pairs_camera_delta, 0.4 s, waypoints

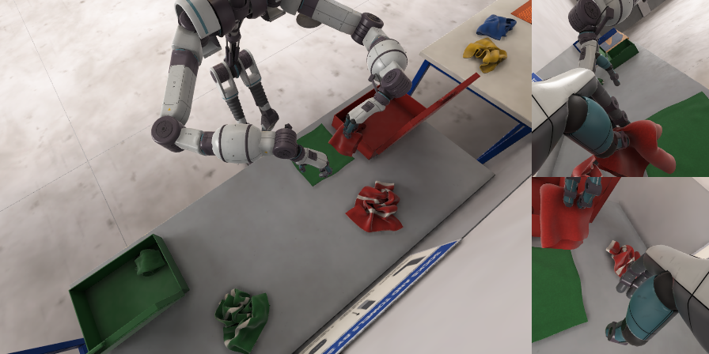R 199 -29 1076, 7 42 90, 99 11 -13, 56, tips 21 20 154, 30 96 154, 6 96 154. L 359 -195 1097, -13 56 82, 80 -43 42, 3, tips 19 -41 153, 32 -63 155, 6 -65 154. Base. Camera 1988, -7 -42 -90

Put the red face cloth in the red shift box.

R: position x=-1 y=+1 z=+0 rotation rx=+0.1 ry=+0.0 rz=+0.0 thumb thumb_x=+0 thumb_y=+0 thumb_z=+0 index index_x=+0 index_y=+0 index_z=+1 middle middle_x=+0 middle_y=+0 middle_z=+1 | L: position x=-1 y=+0 z=+0 rotation rx=+0.1 ry=+0.1 rz=+0.0 grip=-3 thumb thumb_x=+6 thumb_y=-35 thumb_z=-13 index index_x=-4 index_y=+23 index_z=-11 middle middle_x=+1 middle_y=+11 middle_z=-5 | base forward=+0 left=+11 turn_left=+0.0
